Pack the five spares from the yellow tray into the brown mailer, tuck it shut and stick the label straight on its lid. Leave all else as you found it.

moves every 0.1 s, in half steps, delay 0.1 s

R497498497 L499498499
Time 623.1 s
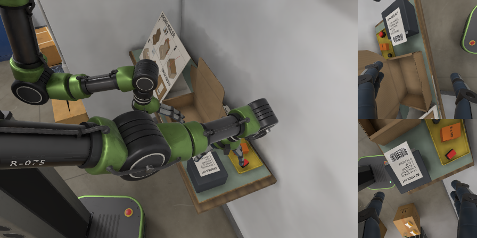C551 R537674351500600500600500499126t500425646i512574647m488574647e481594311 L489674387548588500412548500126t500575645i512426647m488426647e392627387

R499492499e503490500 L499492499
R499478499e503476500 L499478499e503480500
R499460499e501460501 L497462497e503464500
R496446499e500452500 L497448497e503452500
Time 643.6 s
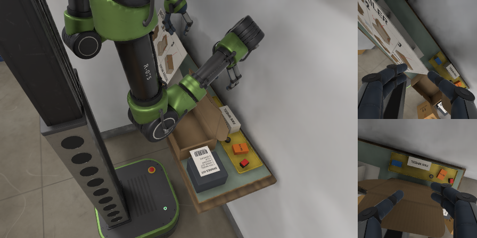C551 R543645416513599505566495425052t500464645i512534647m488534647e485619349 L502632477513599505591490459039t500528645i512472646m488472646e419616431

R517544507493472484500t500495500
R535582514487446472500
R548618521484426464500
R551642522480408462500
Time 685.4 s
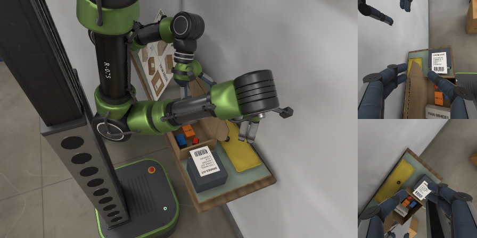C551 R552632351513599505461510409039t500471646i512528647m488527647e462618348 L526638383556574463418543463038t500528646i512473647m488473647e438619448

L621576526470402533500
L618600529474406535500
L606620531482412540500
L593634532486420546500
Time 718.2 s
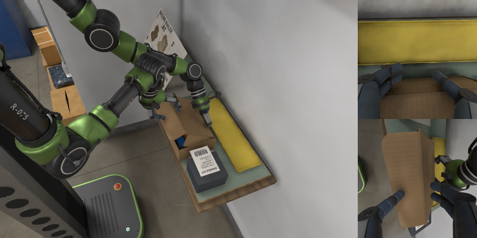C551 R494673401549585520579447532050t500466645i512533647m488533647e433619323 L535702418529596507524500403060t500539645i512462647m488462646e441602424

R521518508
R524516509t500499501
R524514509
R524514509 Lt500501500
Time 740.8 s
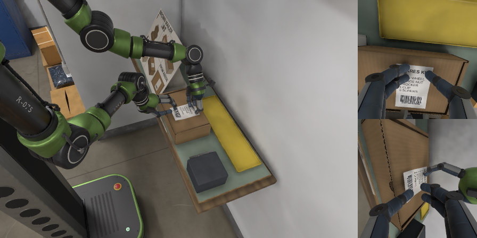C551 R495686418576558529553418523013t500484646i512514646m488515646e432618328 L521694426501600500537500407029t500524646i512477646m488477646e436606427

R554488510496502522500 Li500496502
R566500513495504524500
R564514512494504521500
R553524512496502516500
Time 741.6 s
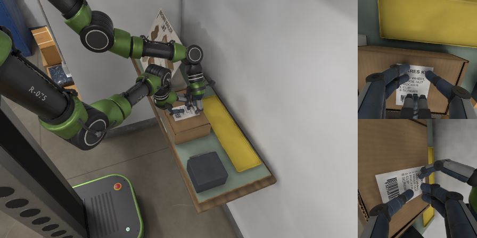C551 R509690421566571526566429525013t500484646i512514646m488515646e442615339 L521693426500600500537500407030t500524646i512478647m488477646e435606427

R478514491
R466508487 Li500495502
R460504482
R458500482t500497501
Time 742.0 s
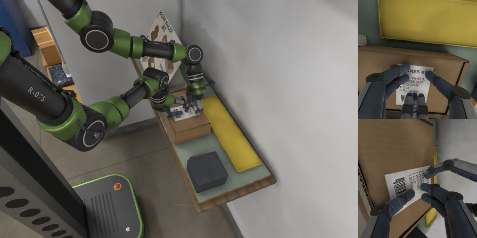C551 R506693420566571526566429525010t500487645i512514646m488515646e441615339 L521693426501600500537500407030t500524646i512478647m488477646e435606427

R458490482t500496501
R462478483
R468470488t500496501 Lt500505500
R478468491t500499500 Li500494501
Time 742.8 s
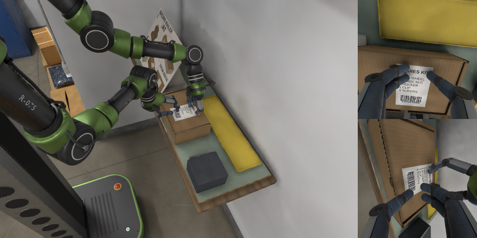C551 R497687416566571526566429525013t500484646i512514646m488515646e435618331 L521694426500600500537500407032t500526645i512477646m488477646e436606427

Lt500479492i500516495m500515495
Lt500485495i500513497m500511497
R494490493t500492500i500509500m500508500 L496498499t500497500i500502500m500501500
R487474484t500483500i500517500m500517500 L496486499t500515506i500485505m500487504
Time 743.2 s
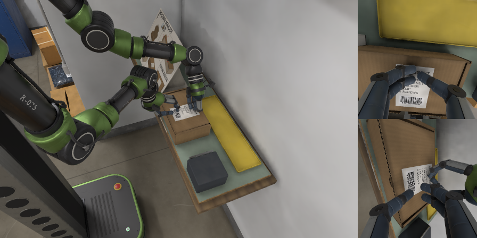C551 R497687417566571526566429525013t500484646i512515646m488515647e435618331 L521695426500600500537500407000t500508639i512490642m488491642e436606427

R477452461t500476500i500524500m500524500 L494466500t500521506i500477505m500482504
R468430434t500481500i500520500m500520500 L492444505t500525504i500470503m500477503
R465416407 L485420516t500522501m500479501
R468412389 L477404526i500489499
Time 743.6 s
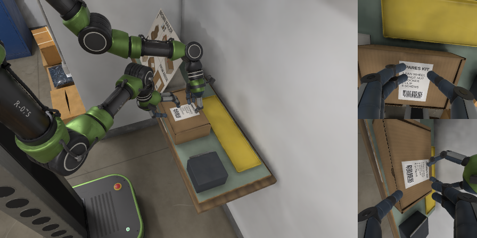C551 R494679410566571526566429525060t500461646i512538647m488538647e432619324 L520689426500600500537500407047t500531646i512465647m488470647e433607427

R475422392i500502500 L469392535
R481438411 L465388540
R489460440 L468398537
R493478467 L475418531
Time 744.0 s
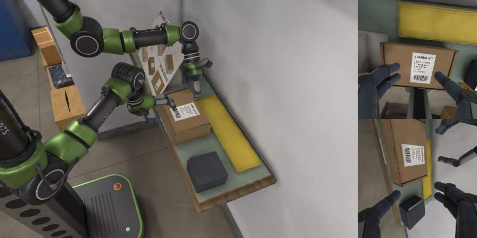C551 R490667393565571526566429525065t500458646i512541647m488541647e424619308 L516671432500600500537500407066t500542645i512459646m488460647e426611427

L481446521
hold
L494488504
R498500499
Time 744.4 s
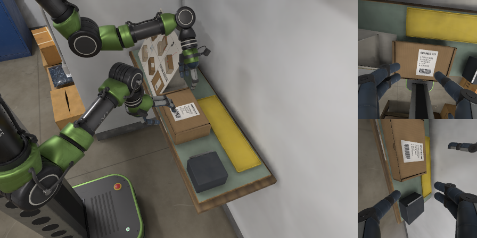C551 R489665391566571526566429525065t500458646i512541647m488541647e422619305 L513662436500600500537500407066t500542645i512459646m488460647e423612428

hold
hold
hold
hold
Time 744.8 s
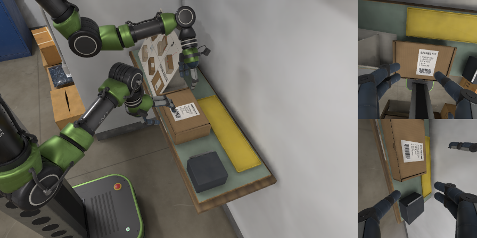C551 R489665391566571526566429525065t500458646i512541647m488541647e422619305 L513662436500600500537500407066t500542645i512459646m488460647e423612428

hold
hold
hold
hold
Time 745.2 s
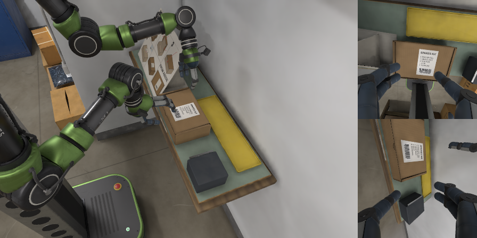C551 R489665391566571526566429525065t500458646i512541647m488541647e422619305 L513662436500600500537500407066t500542645i512459646m488460647e423612428

done
